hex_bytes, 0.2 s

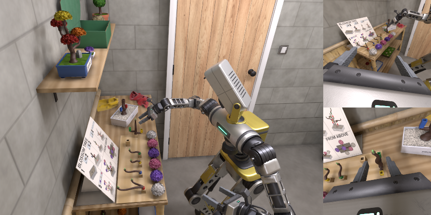R -116 882 1296, -80 59 -9, -11 0 99, 50. L 244 797 636, -66 19 72, 74 31 60, 110. Base. Camera 1034, 2 51 86, 100 -3 0

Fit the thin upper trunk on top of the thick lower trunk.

7FF8059148008008008A9800800800800800800000800800800
